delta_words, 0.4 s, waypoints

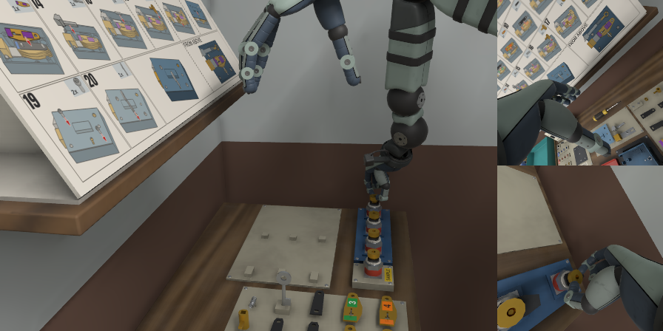R 260 464 999, -3 100 -7, -23 6 97, 9, tips 14 24 90, 15 54 92, 5 38 53, -9 36 47. L 48 87 478, 0 100 0, 100 0 -9, 81, tips 13 10 103, 18 -89 104, 3 -89 105, -11 -90 102. Base. Camera 1320, -2 34 94, 100 6 0

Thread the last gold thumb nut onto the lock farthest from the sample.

R near 1 cw 45 close 2t500501500i500498500m500500501r500500500 L right 0 tipaway 0 B500500500
